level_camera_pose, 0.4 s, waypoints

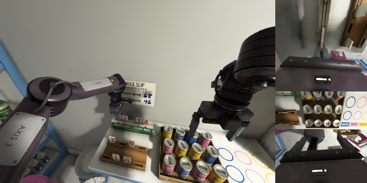R 241 305 223, 0 100 0, 99 0 -12, 110. L -127 515 511, 0 100 1, -21 1 -98, 5. Base. Camera 623, 0 52 85, 100 0 0
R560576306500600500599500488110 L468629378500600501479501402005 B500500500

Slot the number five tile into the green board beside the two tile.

L468629378500600501479501402036
